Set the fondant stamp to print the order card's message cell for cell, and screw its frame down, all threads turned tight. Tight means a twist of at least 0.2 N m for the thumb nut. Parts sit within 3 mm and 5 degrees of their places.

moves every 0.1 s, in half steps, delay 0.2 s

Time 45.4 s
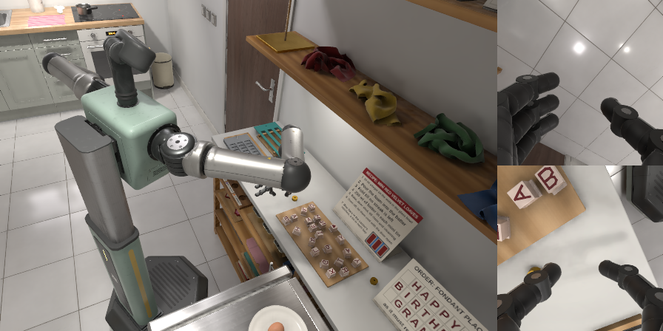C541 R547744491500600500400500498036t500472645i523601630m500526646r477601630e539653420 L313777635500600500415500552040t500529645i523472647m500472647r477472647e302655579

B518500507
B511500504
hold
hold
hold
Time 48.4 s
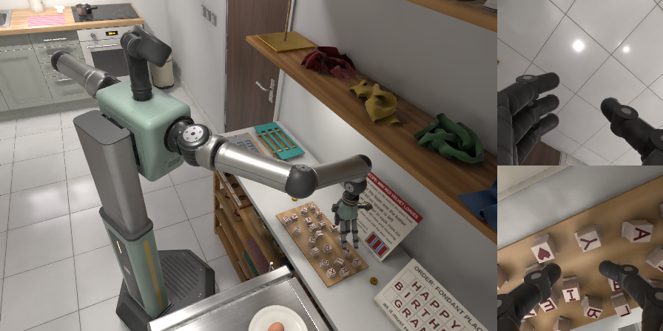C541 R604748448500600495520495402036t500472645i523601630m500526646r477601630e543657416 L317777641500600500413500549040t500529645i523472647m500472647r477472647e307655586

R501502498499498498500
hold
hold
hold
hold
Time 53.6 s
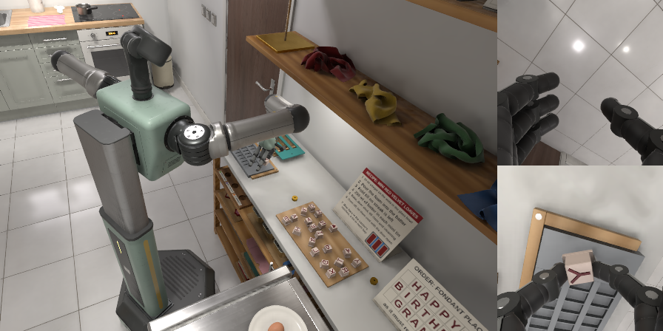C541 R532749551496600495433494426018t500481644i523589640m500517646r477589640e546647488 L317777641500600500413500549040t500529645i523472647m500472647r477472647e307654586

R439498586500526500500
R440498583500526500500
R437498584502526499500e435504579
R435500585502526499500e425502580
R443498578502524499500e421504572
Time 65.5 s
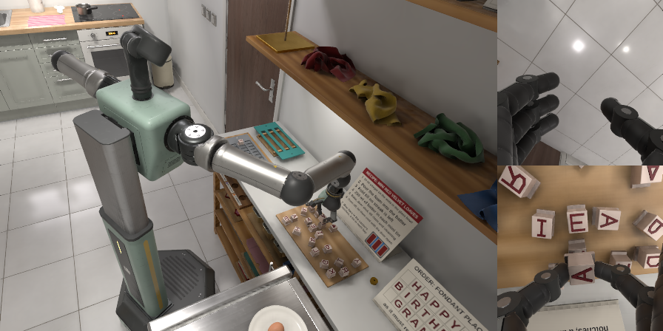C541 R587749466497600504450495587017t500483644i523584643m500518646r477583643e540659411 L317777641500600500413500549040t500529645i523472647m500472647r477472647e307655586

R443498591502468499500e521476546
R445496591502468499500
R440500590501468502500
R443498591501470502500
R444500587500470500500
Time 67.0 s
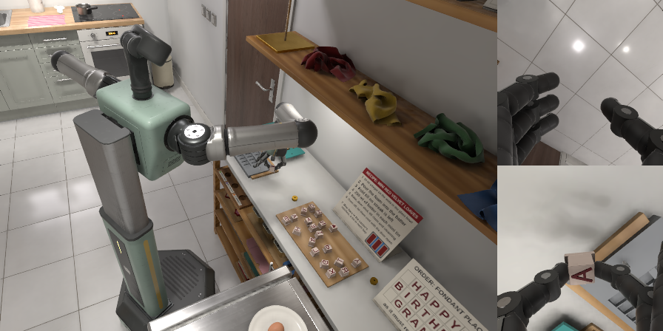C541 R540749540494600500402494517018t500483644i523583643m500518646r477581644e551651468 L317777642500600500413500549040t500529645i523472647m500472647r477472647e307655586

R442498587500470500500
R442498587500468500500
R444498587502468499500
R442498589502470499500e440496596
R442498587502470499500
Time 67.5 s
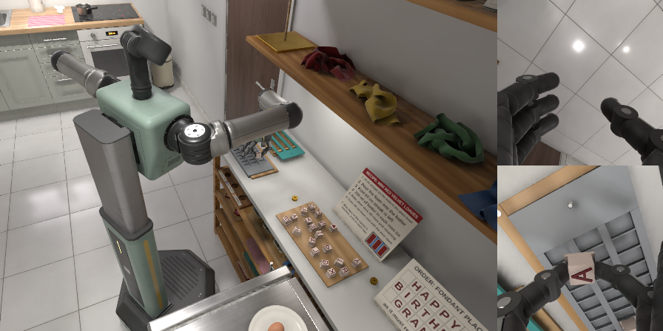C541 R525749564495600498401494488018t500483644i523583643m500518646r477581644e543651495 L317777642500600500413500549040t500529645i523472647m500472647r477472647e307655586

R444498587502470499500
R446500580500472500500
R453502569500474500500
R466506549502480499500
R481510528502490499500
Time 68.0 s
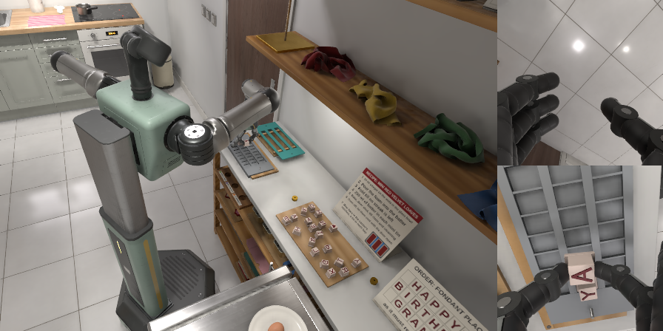C541 R509749588495600496408494461018t500483644i523583643m500518646r477581644e524651519 L317777642500600500413500549040t500529645i523472647m500472647r477472647e307655585

R493506510502496499500
hold
hold
hold
hold
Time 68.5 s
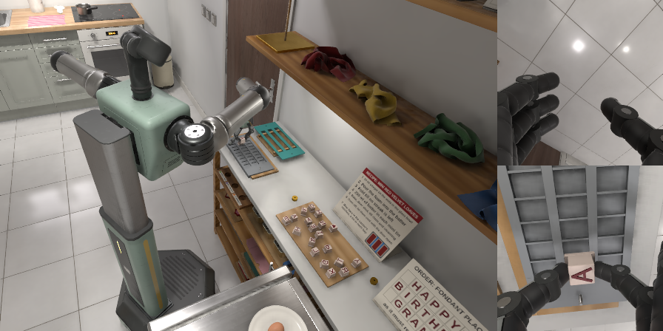C541 R506751594496600496411495455018t500483644i523583643m500518646r477581644e515653526 L317777641500600500413500549040t500529645i523472647m500472647r477472647e307655585

hold
R501500496
R503500495
hold
R501498496
hold
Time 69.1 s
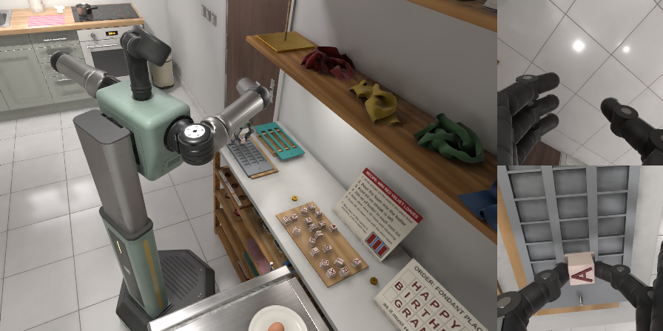C541 R506751594496600497411495455018t500483644i523583643m500518646r477581644e516653526 L317777642500600500413500549040t500529645i523472647m500472647r477472647e307655585

Rt500518492m500472486r500499500
R503502495501500504500
R506508492505500511500
R508514491509500518500m500471486r500498501
R508518491511500518500
R507518494508500514500
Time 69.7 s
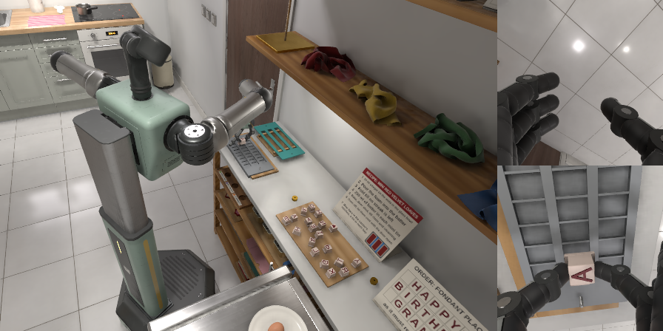C541 R506753593490600499411491454018t500483644i523583643m500518646r477580644e518654525 L317777642500600500413500549040t500529645i523472647m500472647r477472647e307655585

R503518495
R501510498
R503504497
R503502497499500498500
R501504496496500493500
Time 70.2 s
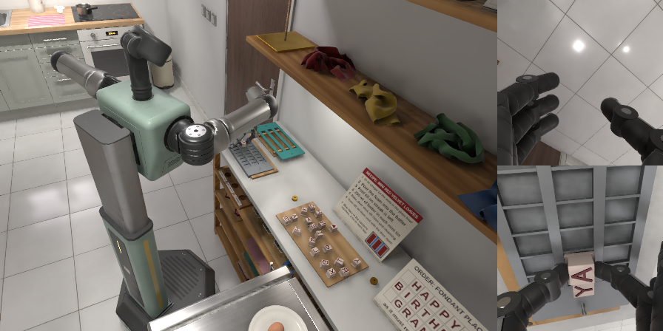C541 R507757593482598503413485454018t500483644i523583643m500518646r477578645e524658520 L317777642500600500413500549040t500529645i523472647m500472647r477472647e307655585

R497506497494500487500t500509497i500503498m500485494
R494510500491500482500t500499500i500501500m500499500
R494510500489500484500m500501500
R497506497493500491500t500499500
Rt500499500
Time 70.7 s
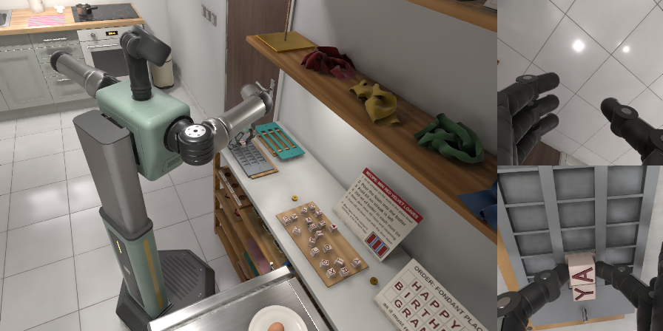C541 R507759593492600498411492454020t500482644i523583644m500520646r477578645e518658524 L317777641500600500413500549040t500529645i523472647m500472647r477472647e307655585

R500494494t500498500m500500499r500502499
R501492496t500494500i500503498m500503500r500505498
Rt500494500m500504500
Rt500496500i500505497r500505497
Ri500510493m500501500r500511493
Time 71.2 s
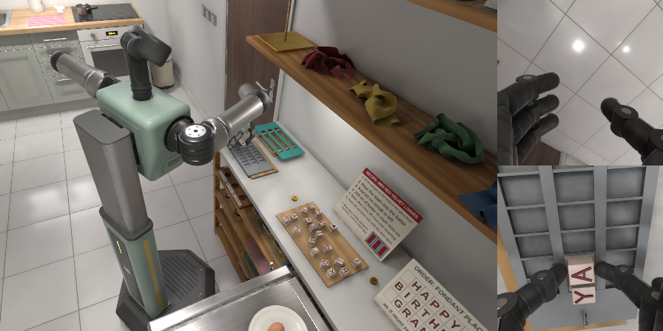C541 R507758593494600496411493454026t500478644i523585642m500522646r477581644e516658526 L317777641500600500413500549040t500529645i523472647m500472647r477472647e307655585

Rt500499501i500510493m500501501r500512492
R501494496i500509493r500513491
R501486496i500507494r500511492
R499478496t500499500i500507494r500509493
R499470496i500507494
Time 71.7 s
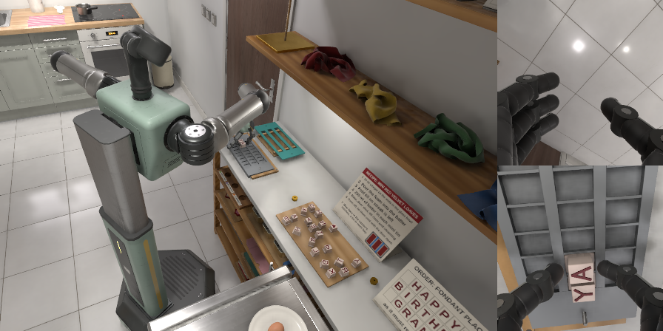C541 R507758593494600496411493454032t500475645i523596635m500525647r477595635e516658527 L317777642500600500413500549040t500529645i523472647m500472647r477472647e307655585

R505470488500504500500t500498500i500507494m500501500
R519476472500510500500i500504496
R534486451500518500500e549484459
R547494431500528500500m500501500
R558496417500534500500
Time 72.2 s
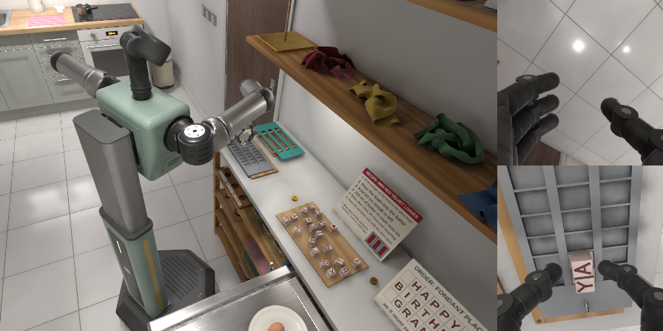C541 R509751590494600497409493459034t500473645i523602630m500525647r477602630e520653523 L317777642500600500413500549040t500529645i523472647m500472647r477472647e307655585

R560498412501536502500
R560500412501534502500
R562498412500536500500
R560498412500536500500e546498414
R558498413498536501500e537498419
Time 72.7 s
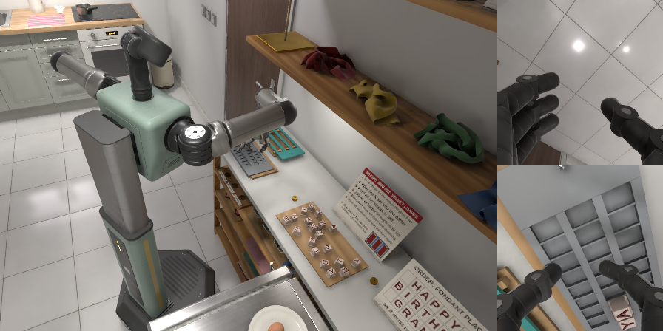C541 R525751568493600499401493490035t500473645i523602629m500526647r477602630e539653502 L317777641500600500413500549040t500529645i523472647m500472647r477472647e307655585

R561498414498536501500e531502418
R561500414500534500500e527504413
R560500412500534500500e522500415
R562500410500536500500
R560500412500536500500
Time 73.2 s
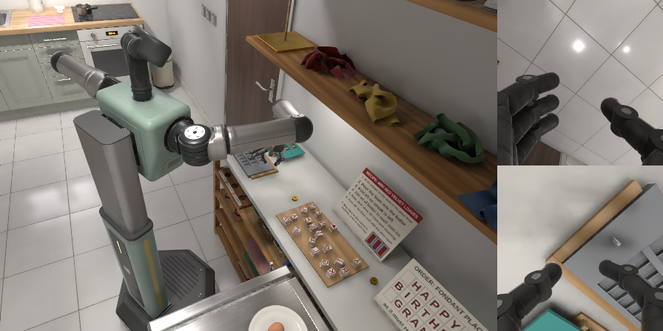C541 R542751545494600502403493524035t500473645i523602629m500526647r477602630e549653477 L317777642500600500413500549040t500529645i523472647m500472647r477472647e307655585

R562500410498536501500
R560498412500536500500
R560498412500536500500
R560500410500536500500
R560500412499536498500
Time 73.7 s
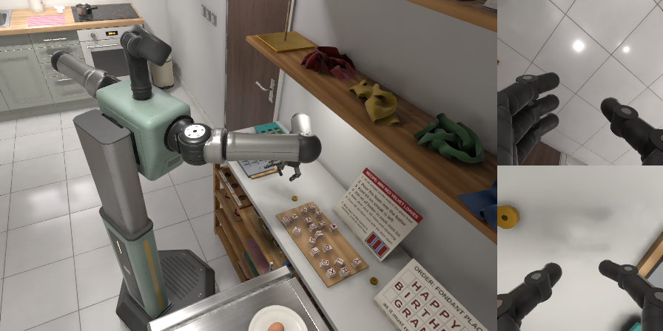C541 R558751522494600504417493555035t500473645i523602629m500526647r477602630e552654452 L317777641500600500413500549040t500529645i523472647m500472647r477472647e307655586

R561500414498536499500
R560498412498536501500e487498446
R557500415500534500500
R551502423500530500500
R541508439500524500500
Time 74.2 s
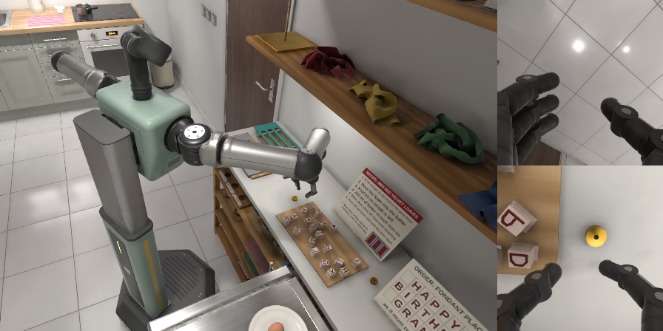C541 R575751498496600505440494580035t500473645i523602629m500526647r477602630e549655433 L317777641500600500413500549040t500529645i523472647m500472647r477472647e307655586

R526514461499516498500
R513514480499508498500
hold
hold
hold
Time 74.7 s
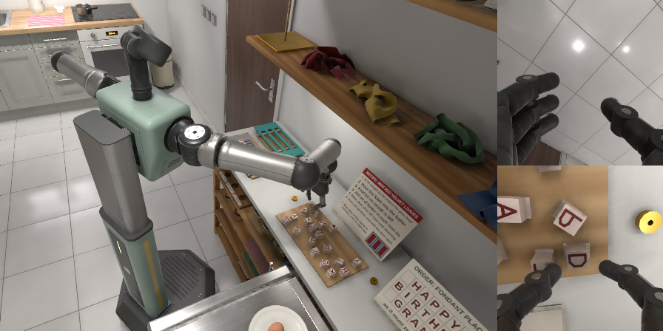C541 R583754487497600505454494589035t500473645i523602629m500526647r477602630e547657425 L317777641500600500413500549040t500529645i523472647m500472647r477472647e307655586

hold
hold
hold
R500500500
hold
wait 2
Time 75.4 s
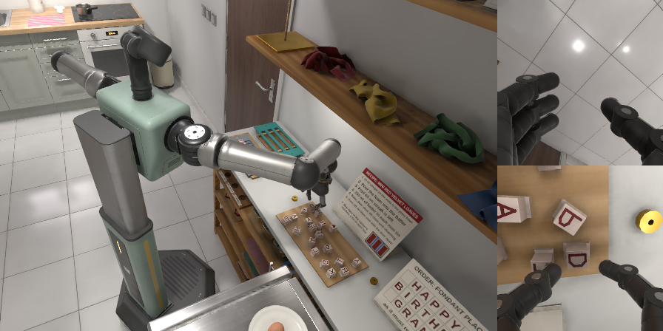C541 R583754487497600505454494588035t500473645i523602629m500526647r477602630e547657425 L317777641500600500413500549040t500529645i523472647m500472647r477472647e307655586

R497510497500504500500t500502499m500497499
R496520495500506500500t500506499i500497502m500491498r500498502
R498524494t500502499i500500501m500497499r500501500
R501522496500502500500t500506499i500498502m500491498r500498502
R501514498t500512497i500497503m500482494r500497503
R499508498t500520493i500494505m500471487r500494505
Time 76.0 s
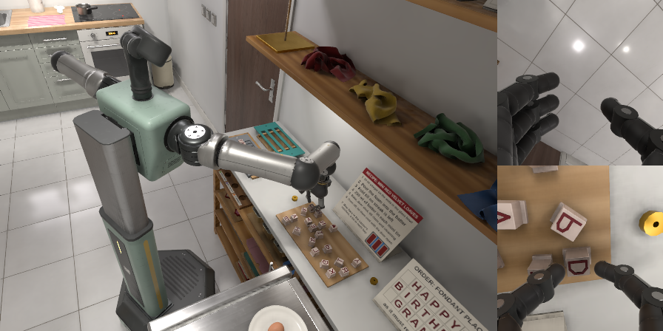C541 R583757487497600505456494590026t500477644i523601630m500521645r477602630e547658426 L317777641500600500413500549040t500529645i523472647m500472647r477472647e307655586

Rt500521491i500494505m500471485r500492506
Rt500522491i500494505m500470485
Ri500493505r500493505
Ri500493505r500493504
R498492499i500493504r500493504
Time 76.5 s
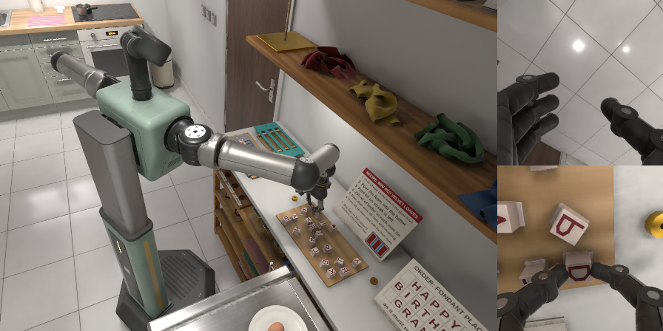C541 R583760487497600505457494590018t500481643i523595635m500516644r477594636e547659426 L317777641500600500413500549040t500529645i523472647m500472647r477472647e307655586

R498480499i500493504r500493504
R500468500t500520491i500494503m500469484r500493504
R498462501i500494503r500493504
R488462516500492500500i500494503
R474468532500484500500
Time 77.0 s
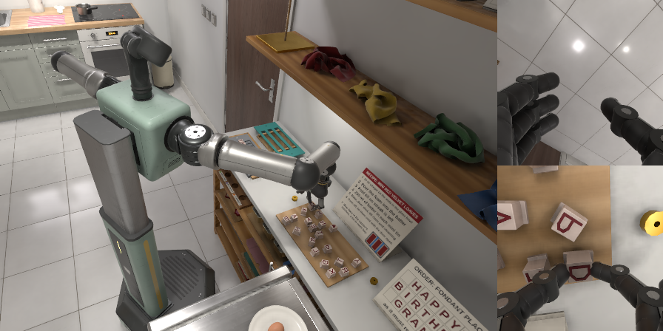C541 R583756487497600505457494590017t500481643i523585642m500517645r477584642e547658425 L317777641500600500413500549040t500529645i523472647m500472647r477472647e307655586

R458480556500474500500i500496502r500498501e510486535
R448492573500468500500e516486548
R443496578498464501500e517492562
R441498579500464500500e514494565
R439500580501464502500e513492567 Le503500503
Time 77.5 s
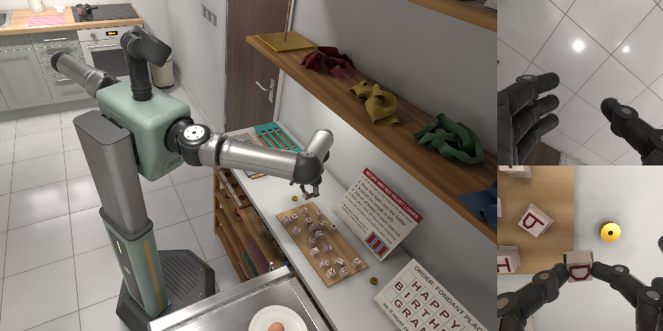C541 R575749498497600505441494581017t500481643i523579645m500516645r477579645e549655431 L317777641500600500413500549040t500529645i523472647m500472647r477472647e307655586

R439498578501464502500e511494574
R441498579500464500500e510492572
R443500578502464499500e505494576
R443500577501466502500
R443498577501466502500
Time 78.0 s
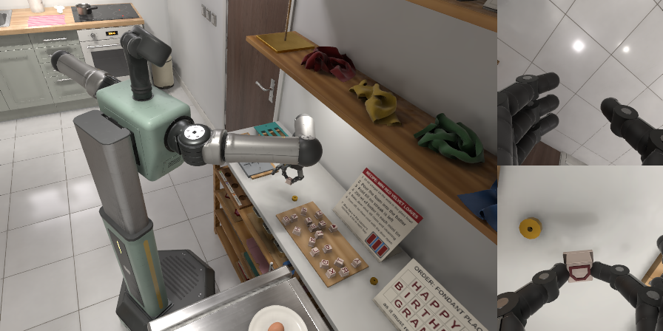C541 R558749520495600502417495556017t500481643i523578645m500516645r477579645e552653450 L317777641500600500413500549040t500529645i523472647m500472647r477472647e307655586

R441498579500464500500
R441498579502464499500
R441498577502464499500
R442498575500464500500e476492590
R441500577500464500500e467490597
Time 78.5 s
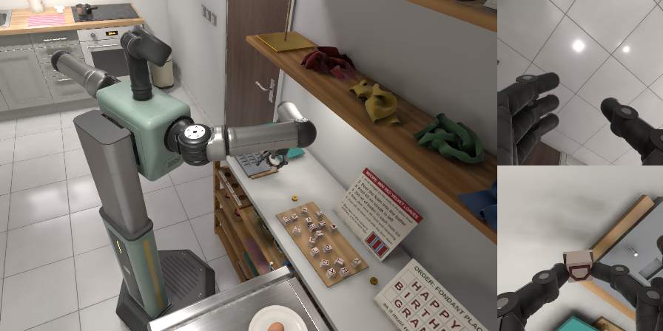C541 R543749542494600501403494525017t500481643i523578645m500516645r477579645e550652472 L317777642500600500413500549040t500529645i523472647m500472647r477472647e307655586

R441498579502464499500
R441498577502464499500
R442498575500464500500
R441498577500464500500
R444500574502466499500
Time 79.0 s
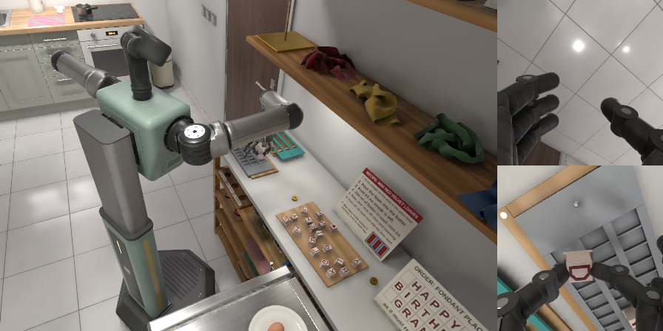C541 R527749564495600499400495492017t500481643i523578645m500516645r477579645e542651496 L317777642500600500413500549040t500529645i523472647m500472647r477472647e307655586

R445500570502466499500
R451502562500470500500
R465506545500478500500
R480510526502488499500
R493506510502494499500
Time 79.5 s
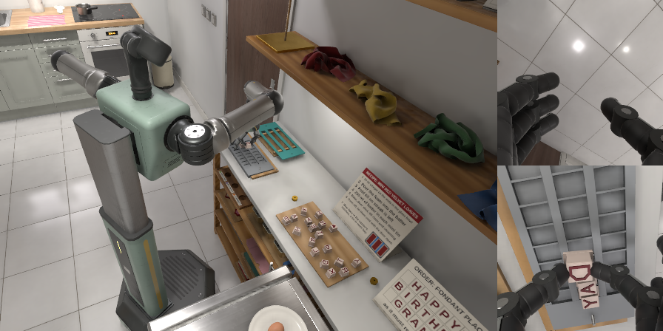C541 R511750584495600496408494461017t500481643i523578645m500516645r477579645e526652518 L317777642500600500413500549040t500529645i523472647m500472647r477472647e307654586

hold
hold
R499498496
hold
hold
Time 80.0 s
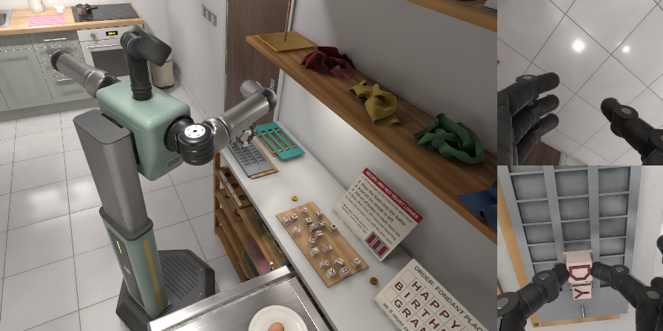C541 R509751588496600496411494455017t500481643i523578645m500516645r477579645e522653521 L317777641500600500413500549040t500529645i523472647m500472647r477472647e307654585

R503504495504500507500
R504508493507498517500
R506514492509498518500
R505516495509500516500
R503518495
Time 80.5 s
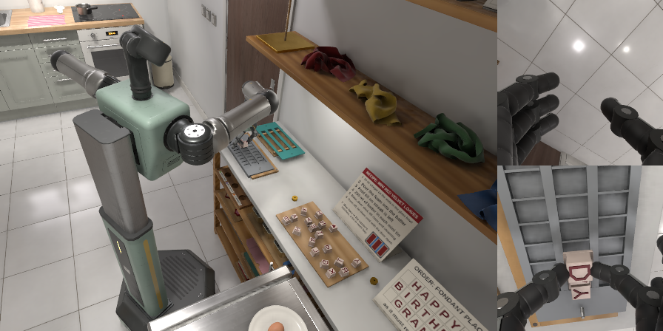C541 R509752588490599498412490454017t500481643i523578645m500516645r477579645e525654519 L317777642500600500413500549040t500529645i523472647m500472647r477472647e307654586

R501514496503500503500
R501508496
R505502496
R503502497497500497500
R499504498495500489500t500515494m500476489
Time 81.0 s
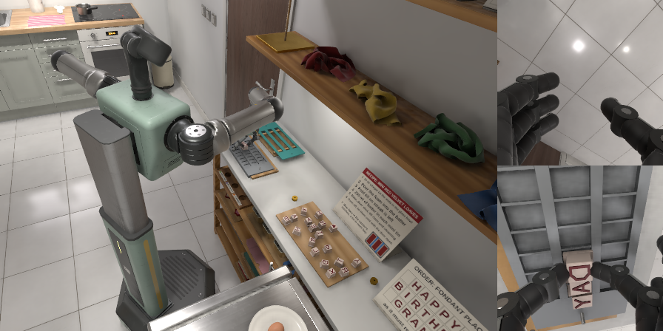C541 R509757587482598503413486454017t500481643i523578645m500516645r477579645e528658515 L317777642500600500413500549040t500529645i523472647m500472647r477472647e307654586

R494506500491500484500t500505498m500491497
R492506500489500482500t500499500m500500501
R494504500492500488500m500501500
hold
R501496496t500499500m500500499
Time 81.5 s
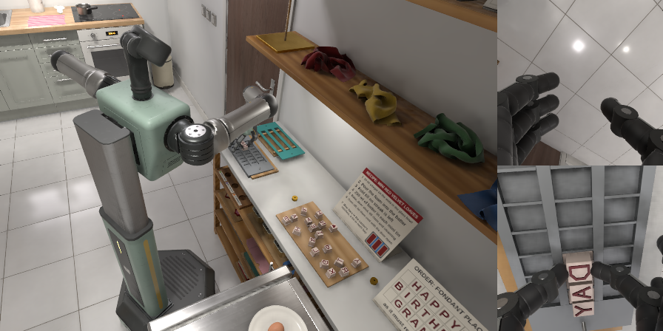C541 R509758588494600496411492454020t500480644i523578645m500518645r477579645e521657522 L317777642500600500413500549040t500529645i523472647m500472647r477472647e307654586

R501492496t500498500m500502500
Rt500497500
hold
Ri500508496m500502500r500508496
Rt500498501i500514492m500503501r500514492
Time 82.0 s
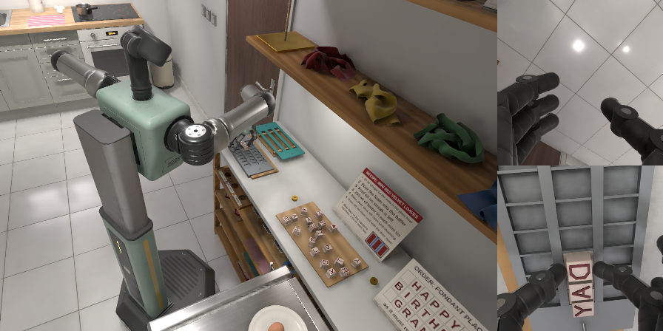C541 R509757588495600496411493455024t500478644i523578645m500520645r477579645e521657522 L317777641500600500413500549040t500529645i523472647m500472647r477472647e307654586

Rt500498501i500519488m500503501r500517489
Rt500498501i500513491m500503501r500515489
R501498496i500511492r500511492e495494505
R501498496i500507494r500507494
Rt500499500i500505496
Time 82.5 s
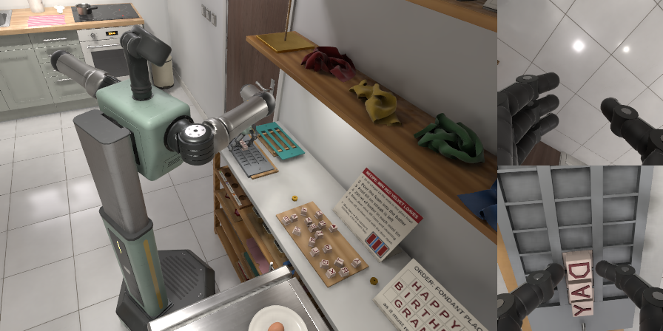C541 R509757588495600495411493454030t500475644i523595635m500523646r477595635e521657522 L317777642500600500413500549040t500529645i523472647m500472647r477472647e307654586

Rr500502498
hold
hold
R501490496
R501482496
R501474496
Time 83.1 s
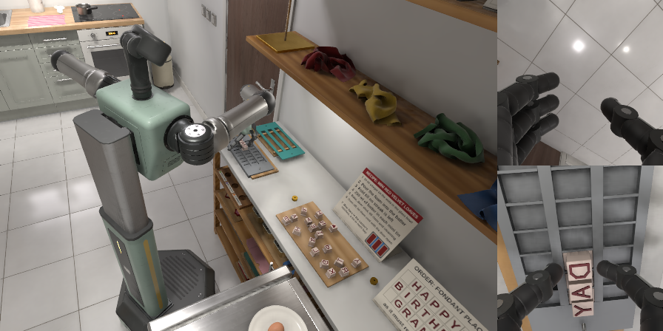C541 R509757588495600495411493454032t500474645i523602629m500524646r477602629e521656522 L317777642500600500413500549040t500529645i523472647m500472647r477472647e307654586

R502470493t500498500m500502500
R513474480
R526480461
R543488438
R557494422
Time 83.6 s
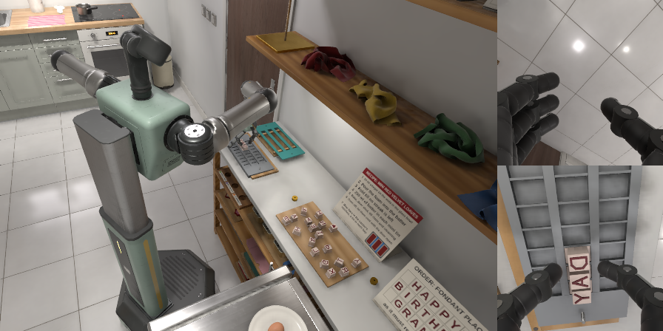C541 R510752586495600495411493454034t500473645i523602629m500525646r477602629e523652520 L317777642500600500413500549040t500529645i523472647m500472647r477472647e307654586

R564498411502498499500
R564500409
R562500410e545488423
R564498409e538486423
R564498411500498500500
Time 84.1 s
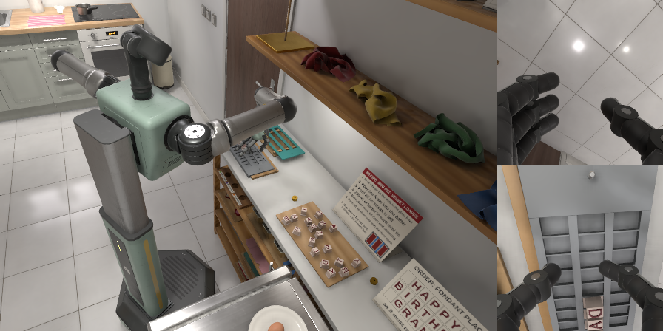C541 R525750566495600496412494454036t500472645i523602629m500526646r477602629e539649500 L317777641500600500413500549040t500529645i523472647m500472647r477472647e307654586

R564498411
R565500407
R564500409
R566500409500498500500
R564498409e509492423
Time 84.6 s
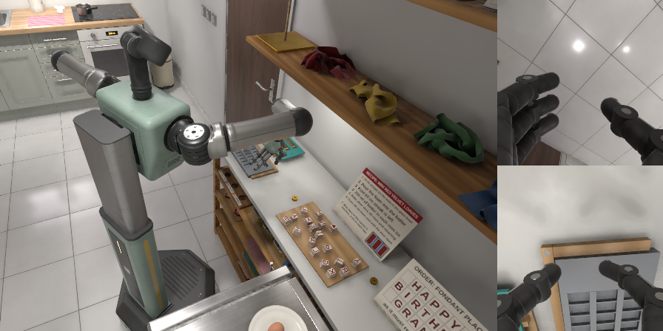C541 R542750542495600497412494453036t500472645i523602629m500526646r477602629e549647477 L317777641500600500413500549040t500529645i523472647m500472647r477472647e307654586

R564498409
R562498412
R566500409499498498500
R565500407
R564500409
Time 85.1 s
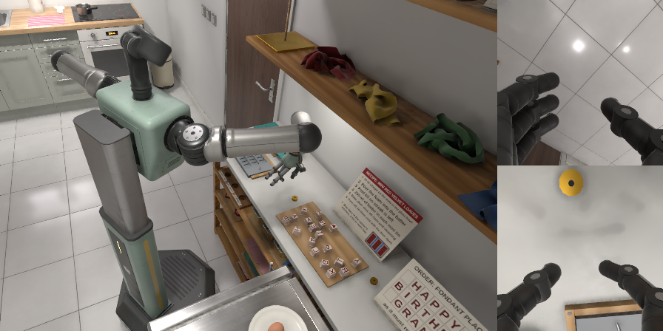C541 R560750518494600497413493452036t500472645i523602629m500526646r477602629e552647454 L317777641500600500413500549040t500529645i523472647m500472647r477472647e307655586

R566500409e492504442
R564500409e491500453
R562498412
R559502415500498500500
R552506425
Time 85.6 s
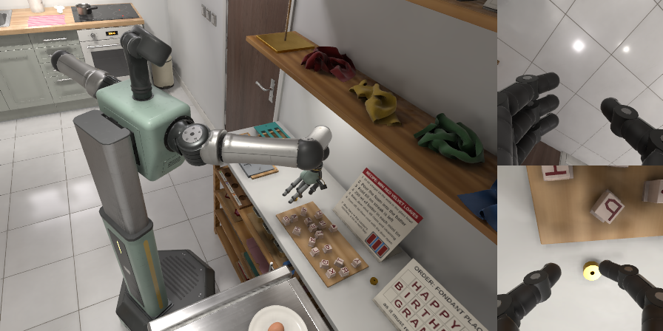C541 R578750494494600497413494451036t500472645i523602629m500526646r477602629e550648437 L317777641500600500413500549040t500529645i523472647m500472647r477472647e307655586

R535514448e498518484
R520520469
R509514487499500498500
hold
R498498499
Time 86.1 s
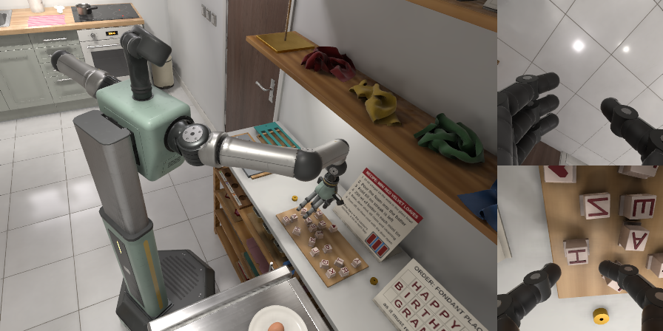C541 R589753478494600497413493450036t500472645i523602629m500526646r477602629e548652430 L317777641500600500413500549040t500529645i523472647m500472647r477472647e307655586

hold
hold
hold
R498500501
hold
hold
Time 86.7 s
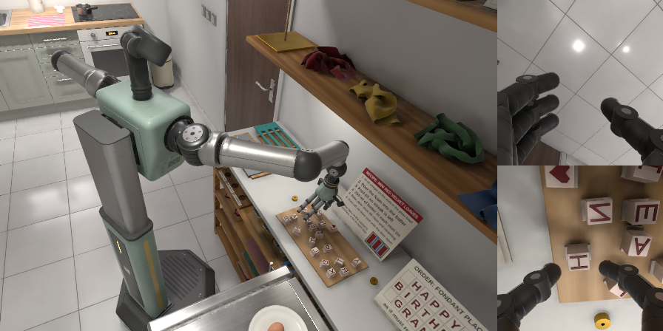C541 R590754477495600497413494450036t500472645i523602629m500526646r477602629e548652429 L317777641500600500413500549040t500529645i523472647m500472647r477472647e307655586

hold
R498510499m500499500
R498522499500498500500t500505499i500499501m500492498r500499502
R499526498t500501500i500501500m500499500r500501500
R499522498t500503499i500499500m500496499r500499501
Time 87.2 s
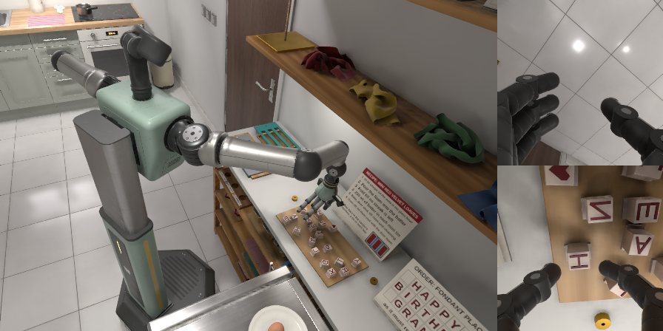C541 R589755478495600497413494450036t500472645i523602629m500526646r477602629e548653430 L317777641500600500413500549040t500529645i523472647m500472647r477472647e307655586

R499512498t500510497i500497503m500486496r500497502
R499506498t500502501i500500499m500499501r500500499
Rt500503501i500503497m500499502
Rt500503500i500503497m500496499r500501499
R499500498t500514495i500496503m500479491r500499502
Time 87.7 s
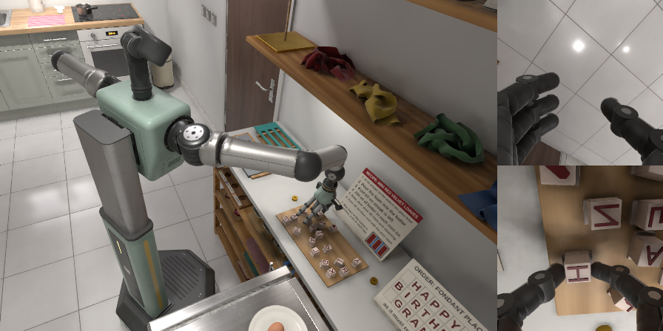C541 R589760478495600497414494450021t500478643i523599632m500517645r477600631e549654431 L317777641500600500413500549040t500529645i523472647m500472647r477472647e307655586

Rt500523490i500494505m500467482r500496503
R499490498t500523490i500494505r500494505
R499478498i500494505m500470484r500494505
R499466498i500493505r500494505
R496462501i500493504r500493505
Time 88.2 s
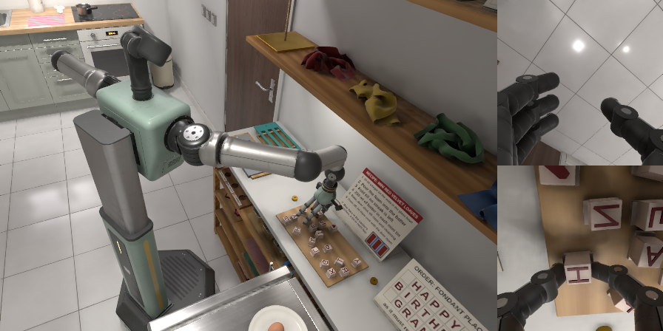C541 R589759478495600497414494450018t500480644i523597634m500515645r477598633e549654431 L317777641500600500413500549040t500529645i523472647m500472647r477472647e307655586

R485462515i500493504r500493505
R474468532i500493504r500493504
R458482556498502501500i500493504r500493504
R446492574i500493504r500493504
R439498580i500493503r500493504
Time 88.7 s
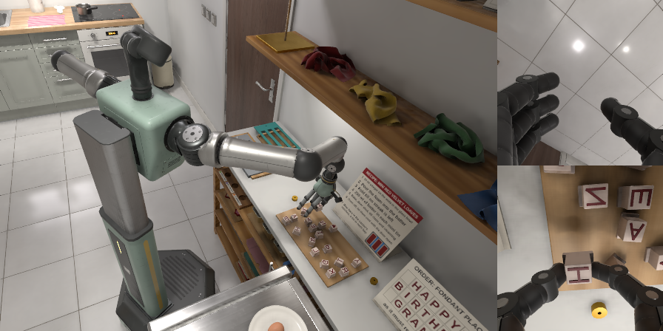C541 R587750481495600497414494450017t500480644i523587640m500515645r477589639e548652430 L317777641500600500413500549040t500529645i523472647m500472647r477472647e307655586

R436498583501502502500
R437498580
R436498583
R438498582e507492562
R438498582502502499500e504490572
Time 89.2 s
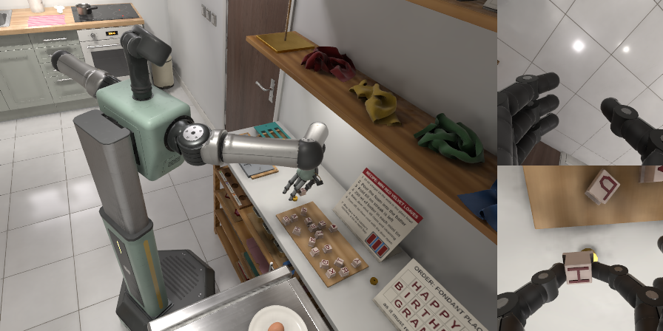C541 R571749503494600496413493451017t500480644i523578644m500515645r477580644e551651442 L317777642500600500413500549040t500529645i523472647m500472647r477472647e307655586

R438498582
R438498582
R437500580
R438500582500502500500
R440498581
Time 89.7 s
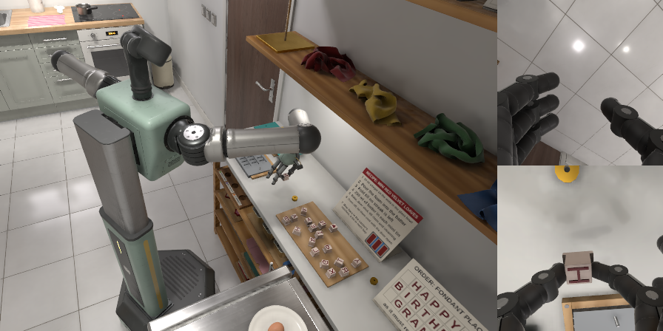C541 R554749526495600496413494452017t500480644i523578644m500515645r477580644e552649460 L317777642500600500413500549040t500529645i523472647m500472647r477472647e307655586

R437498580501502502500e479500589
R437498580e476496584
R439500578
R437498580
R437498580502502499500
